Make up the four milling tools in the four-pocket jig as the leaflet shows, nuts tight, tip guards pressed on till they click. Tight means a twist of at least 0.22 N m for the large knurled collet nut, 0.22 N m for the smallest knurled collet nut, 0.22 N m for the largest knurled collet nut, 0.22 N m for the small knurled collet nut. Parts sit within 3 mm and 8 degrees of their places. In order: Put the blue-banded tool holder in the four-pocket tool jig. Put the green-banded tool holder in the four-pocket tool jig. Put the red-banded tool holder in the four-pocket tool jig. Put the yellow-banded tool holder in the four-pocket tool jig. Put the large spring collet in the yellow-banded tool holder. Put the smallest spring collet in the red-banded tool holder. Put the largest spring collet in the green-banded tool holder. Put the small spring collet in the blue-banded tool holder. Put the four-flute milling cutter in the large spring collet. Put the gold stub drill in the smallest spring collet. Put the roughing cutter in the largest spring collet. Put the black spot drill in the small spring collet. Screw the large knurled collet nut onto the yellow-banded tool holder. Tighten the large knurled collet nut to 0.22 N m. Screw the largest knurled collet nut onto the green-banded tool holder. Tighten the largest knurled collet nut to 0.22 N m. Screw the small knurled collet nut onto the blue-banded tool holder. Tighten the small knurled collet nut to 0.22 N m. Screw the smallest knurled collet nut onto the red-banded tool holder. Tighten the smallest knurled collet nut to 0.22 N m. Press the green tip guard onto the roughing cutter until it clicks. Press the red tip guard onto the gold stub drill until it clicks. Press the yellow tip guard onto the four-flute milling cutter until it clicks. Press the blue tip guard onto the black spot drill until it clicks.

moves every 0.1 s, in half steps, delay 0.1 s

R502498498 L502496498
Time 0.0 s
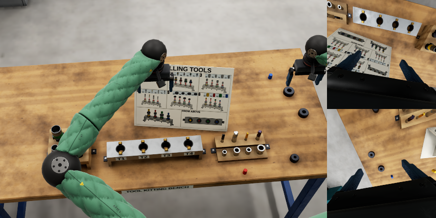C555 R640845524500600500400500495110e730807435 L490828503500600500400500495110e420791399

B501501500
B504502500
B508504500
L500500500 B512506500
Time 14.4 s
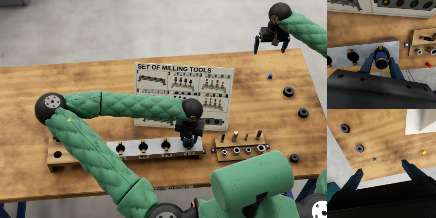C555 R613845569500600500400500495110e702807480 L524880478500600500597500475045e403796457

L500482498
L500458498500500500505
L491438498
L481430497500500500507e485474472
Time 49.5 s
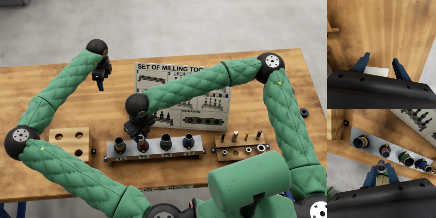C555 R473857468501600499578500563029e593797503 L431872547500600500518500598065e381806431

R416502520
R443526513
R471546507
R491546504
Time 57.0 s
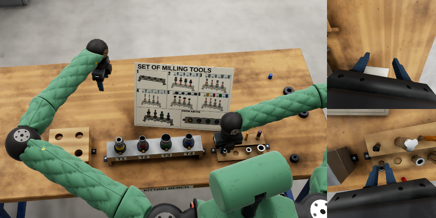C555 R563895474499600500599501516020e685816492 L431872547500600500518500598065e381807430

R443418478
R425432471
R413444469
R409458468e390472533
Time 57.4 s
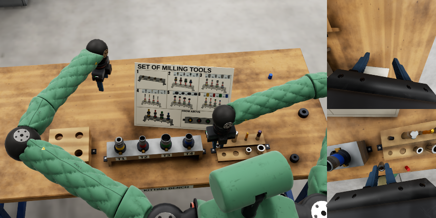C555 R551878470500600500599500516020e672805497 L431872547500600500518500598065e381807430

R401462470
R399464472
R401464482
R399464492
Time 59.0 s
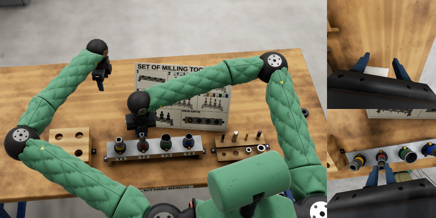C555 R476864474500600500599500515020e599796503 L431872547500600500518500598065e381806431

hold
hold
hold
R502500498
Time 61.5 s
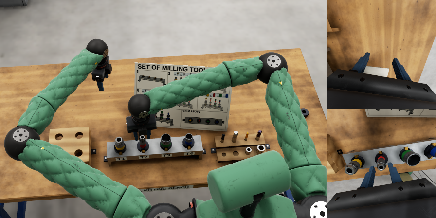C555 R477867474500600500599500516038e599797504 L431872547500600500518500598065e381806431

R553458500502492500500
R581478499500490500500
R602498501498490500500
R608514502498488500500
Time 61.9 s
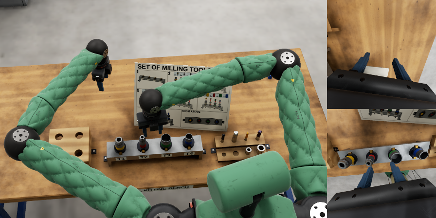C555 R489860475500600501598500521049e609793504 L431872547500600500518500598065e381806431

R610520502500488500500
R606520499500488498503
R606520499500488498500
R606520501500488500500
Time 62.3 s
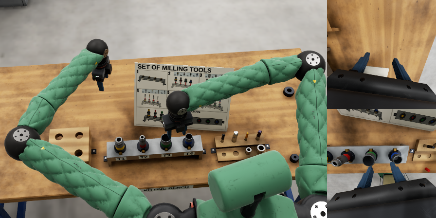C555 R513865475500600500595500530052e633797505 L431872547500600500518500598065e381806431

R608520500500488500500
R610520500500490498500e602520479
R610520500500490498500e609520474
R606518501500488500500e606526468
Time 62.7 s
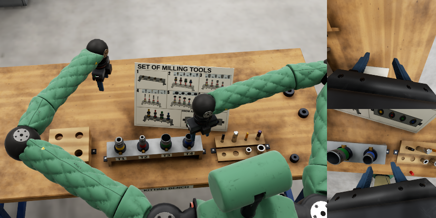C555 R537870476500600500592500538052e657801501 L431872547500600500518500598065e381807430

R606518501500488500500e607528462
R606518501500488498500e604526456
R608520500500488498500e604526448
R606520503500488500500
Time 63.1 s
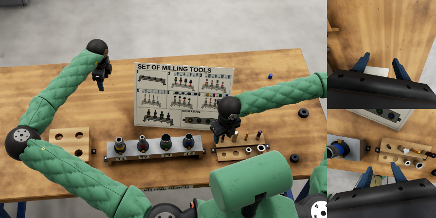C555 R561875476500600500588500547052e682805492 L431872547500600500518500598065e381807430

R608520502500488500500
R610520500500490498500
R608522500500490498500e599524421
R600528500500488500500
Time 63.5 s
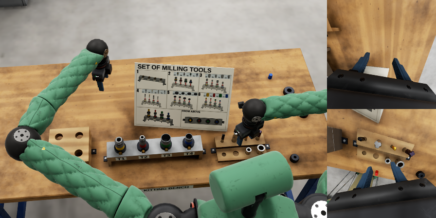C555 R585880477500600500584500555052e707812476 L431872547500600500518500598065e381807430

R584538501502490500500
R563544500500492498500
R536538499
R514526499
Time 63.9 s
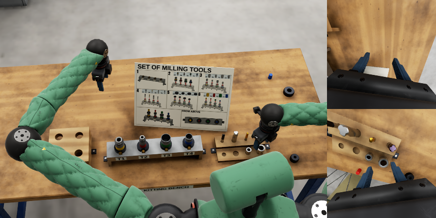C555 R601888478500600499580500560052e724818460 L431872547500600500518500598065e381807430

R504512499502500500500
hold
hold
R502510498
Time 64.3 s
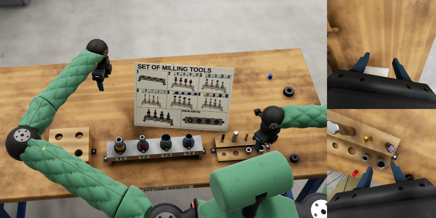C555 R602891478500600500580500560052e725820459 L431872547500600500518500598065e381807431

R502524498e495512507
R502526498e495512507
R502518498e495506507
R502508498e497506505
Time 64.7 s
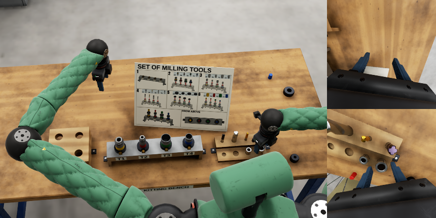C555 R602896478500600500580500560052e725822459 L431872547500600500518500598065e381807431

Le506500513
hold
R500496498500500500460
R502500498500500500460
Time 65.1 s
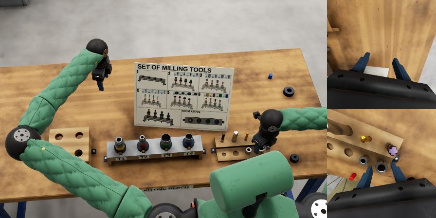C555 R602897477500600500580500560052e725821460 L431872547500600500518500598065e381807430

R502498500500500500460
R502498498500500500460
R502498498500500500490
R502498498500500502490
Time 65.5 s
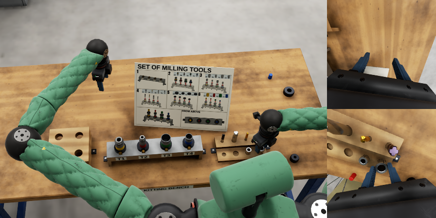C555 R602897477500600500580500560034e725822460 L431872547500600500518500598065e381807431

R502494498500500502490
R500470498
R494444499
R467428498
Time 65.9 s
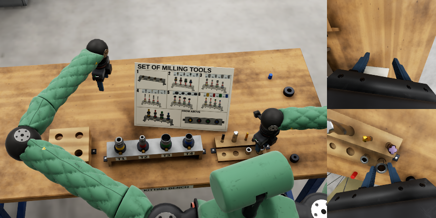C555 R601893478500600500580500560034e725821459 L431872547500600500518500598065e381807430

R438428497
R414436498
R402450498e404462585
R396456497e394462585
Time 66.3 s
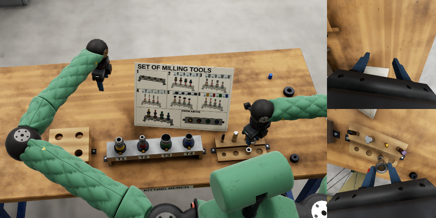C555 R586879477500600500580500560034e714813470 L431872547500600500518500598065e381807431

R398458497500500500500e392468577
R400460496e393472569
R400460496e393474561
R400460496
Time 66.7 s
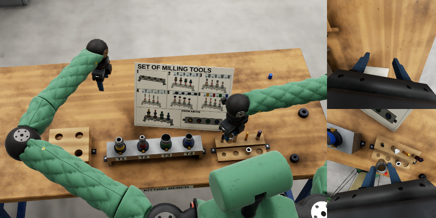C555 R563870477501600500580500560034e690804487 L431872547500600500518500598065e381807431

R400460496
R400460498
R396458497e389476535
R398460497e391476528
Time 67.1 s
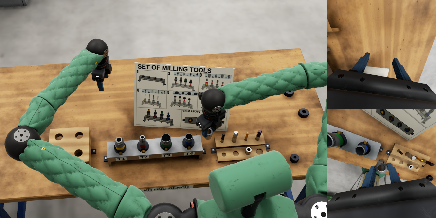C555 R540862477501600500580500560034e666798498 L431872547500600500518500598065e381807430

R400462496e395482524
R398464497e394486520
R396472497e391492516
R404494498e397504513
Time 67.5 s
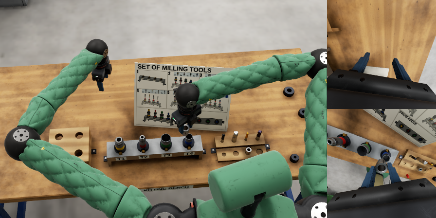C555 R516854476501600500580500560034e642791502 L431872547500600500518500598065e381807430

R414516498
R447544498
R477562498
R498556498
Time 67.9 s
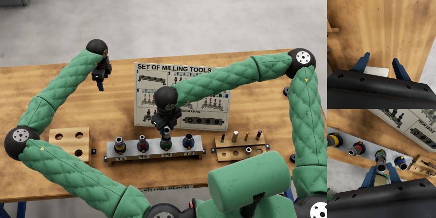C555 R500861476501600500580500560034e623793504 L431872547500600500518500598065e381807431

R504538497
R502518498
hold
hold
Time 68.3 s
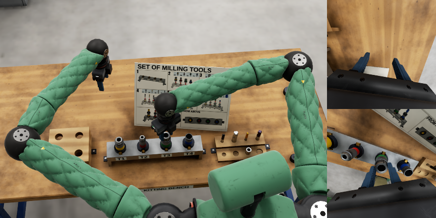C555 R500869476500600500580500560034e622798506 L431872547500600500518500598065e381806431

hold
hold
R504500499
R504504497
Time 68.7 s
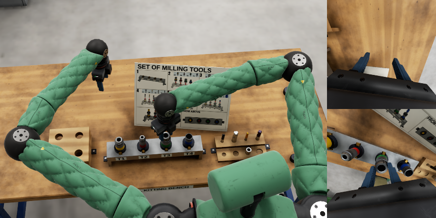C555 R500869476500600500580500560034e622798506 L431872547500600500518500598065e381807431

R504506497
R502506498
R502504498
R502504498
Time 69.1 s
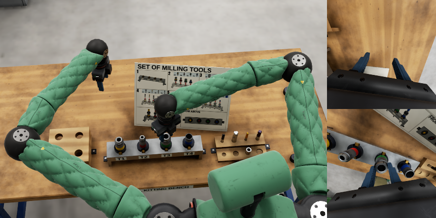C555 R500871476500600500580500560034e622799506 L431872547500600500518500598065e381807431

R504506497
R502496498
hold
hold
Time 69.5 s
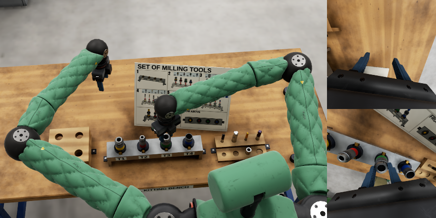C555 R500871476500600500580500560034e621800506 L431872547500600500518500598065e381807431

hold
R504496497
hold
R502496498500500500515
R502498498
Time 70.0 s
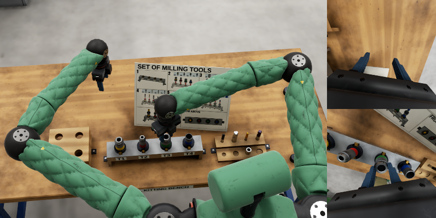C555 R500871476500600500580500560034e622800506 L431872547500600500518500598065e381807431

hold
hold
hold
R504480499
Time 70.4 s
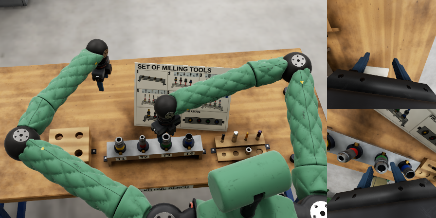C555 R500871476500600500580500560049e621800506 L431872547500600500518500598065e381807431

R508458499500502500493
R528454497500506500500
R558466497500512502492
R587486498500514502500
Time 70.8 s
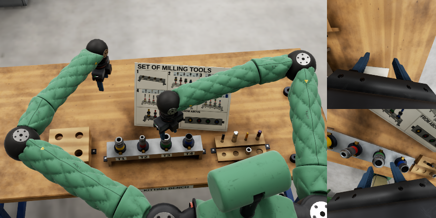C555 R504864476500600500582500558041e625796505 L431872547500600500518500598065e381807431

R602510499500514500500
R606524499500516498500
R605526497500516498500
R605528497500516500500e602520479
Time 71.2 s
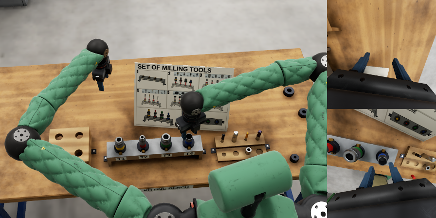C555 R526867476500600500588500548041e646797503 L432872547500600500518500598065e381807431

R606528499500516500500e603518473
R606526499500516500500
R606528499500516500500
R608528498500516498500
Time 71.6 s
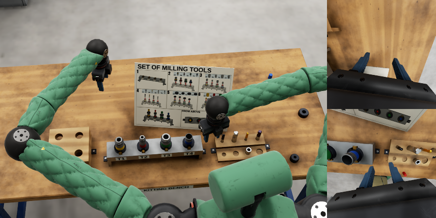C555 R550874477499600501593501536041e670801497 L431872547500600500518500598065e381807430

R606528499500516498500e601524451
R608530498500516500500e607526441
R607530496500516500500e606534436
R597536496500516498500e591538440
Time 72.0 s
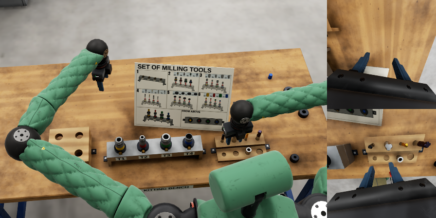C555 R573881476499600500597501525041e695806485 L431872547500600500518500598065e381807430

R583546499500514498500e571536446
R555546500500510500500
R528540499500506500500
R510524498
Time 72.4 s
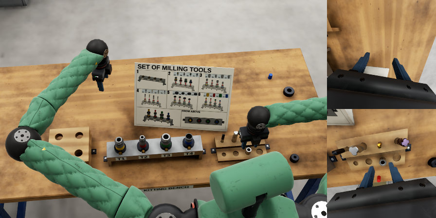C555 R588891476499600500599501516041e712813472 L431872547500600500518500598065e381807430

R504510499
hold
hold
R502500498
R502510498
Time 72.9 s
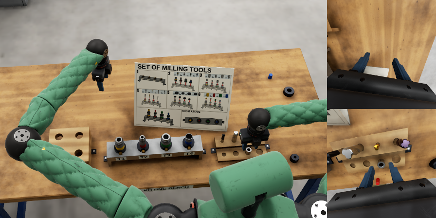C555 R589893477500600500599500515041e713816472 L431872547500600500518500598065e381807430

R501520496
R502522498
R500518500
R502510498
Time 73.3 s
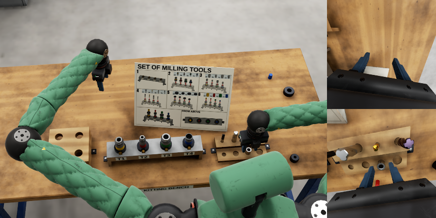C555 R589897476500600500599500515041e713818472 L431872547500600500518500598065e381807430

hold
hold
R502498498500500500460
hold
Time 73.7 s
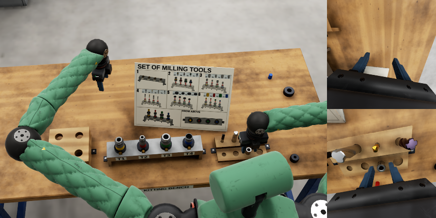C555 R589899476500600500599500515041e712819473 L431872547500600500518500598065e381807430

hold
hold
R500492500
R500470498
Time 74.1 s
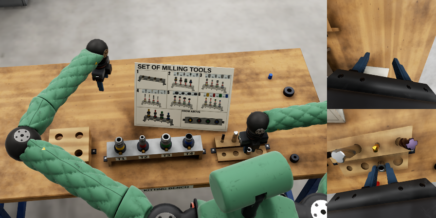C555 R589899476500600500599500515024e712819473 L431872547500600500518500598065e381807430

R495446497e491468504
R471430499e469458522
R443424500e441458544
R419436501e420464560
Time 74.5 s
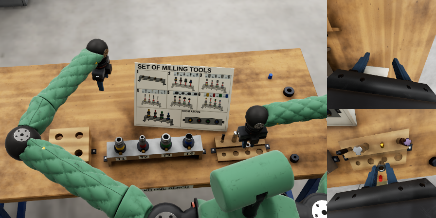C555 R584887476500600500599500515024e710813474 L431872547500600500518500598065e381806430

R407448503e406468564
R401454502e398472564
R402456500e394472556
R402458500e391474551
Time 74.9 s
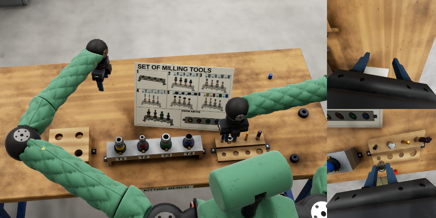C555 R563876477500600500599500515024e690804487 L431872547500600500518500598065e381807431

R402458500e394476544
R403458502
R403458502
R409462501
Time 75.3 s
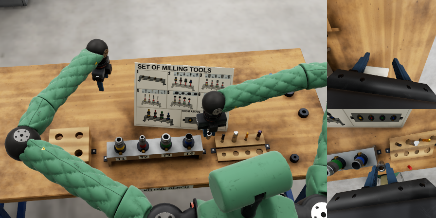C555 R541867478500600500599500515024e667797497 L431872547500600500518500598065e381807430

R420470499
R445494498
R467518498
R486532501
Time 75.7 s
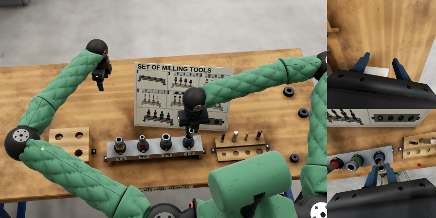C555 R525864478500600500599500515024e649794502 L431872547500600500518500598065e381807431

R498530500
R502518498
hold
hold
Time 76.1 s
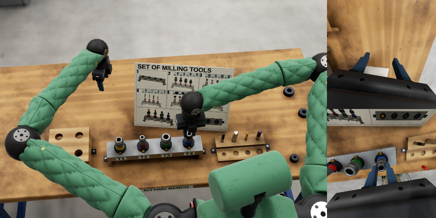C555 R524870478500600500599500515024e646797503 L431872547500600500518500598065e381807431

hold
hold
R504500497
R504506497
R504508497e496506503
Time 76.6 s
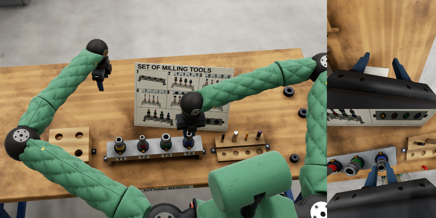C555 R524870478500600500599500515024e646798503 L431872547500600500518500598065e381807430

R502506498
R502504498
R502506498
R502506498
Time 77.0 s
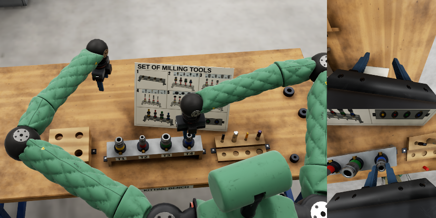C555 R524872478500600500599500515024e646798503 L431872547500600500518500598065e381807430

R502498498
hold
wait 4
R502498498500500500515
hold
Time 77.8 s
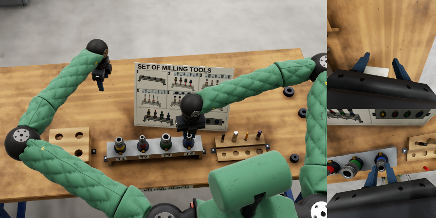C555 R524872478500600500599500515024e646798503 L431872547500600500518500598065e381807431

hold
hold
R504496497
R504480497
R506458499
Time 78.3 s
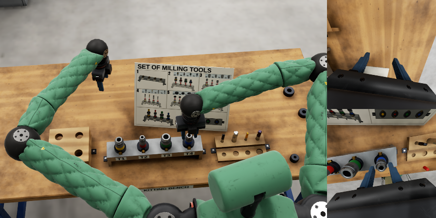C555 R524872478500600500599500515039e646798503 L431872547500600500518500598065e381807431

R527450503500500500497
R558458507
R586478513
R603498516
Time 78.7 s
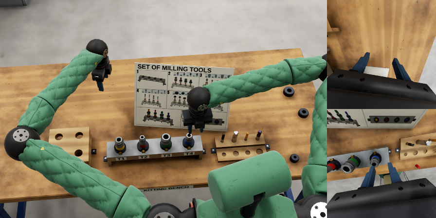C555 R532863480500600500599500515036e654794501 L431872547500600500518500598065e381807431

R607510517e606520466
R607514517e603520461
R605514517
R607516517
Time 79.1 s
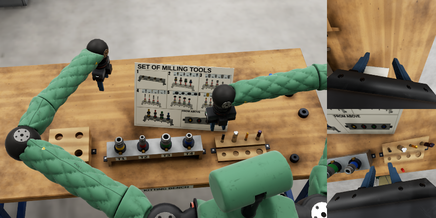C555 R556866484500600500599500515036e678797492 L431872547500600500518500598065e381807430

R605516515
R607514517e597526439
R607516519e595524433
R605518517e587532433
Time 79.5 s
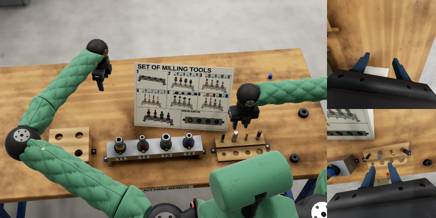C555 R579870488500600500599500515036e702803479 L431872547500600500518500598065e381807430

R596526515e574534437
R582536513
R558540507
R531536504
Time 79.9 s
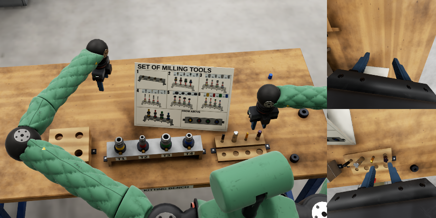C555 R598877492500600500599500515036e719809464 L431872547500600500518500598065e381807430

R510524500
R504508499
hold
hold
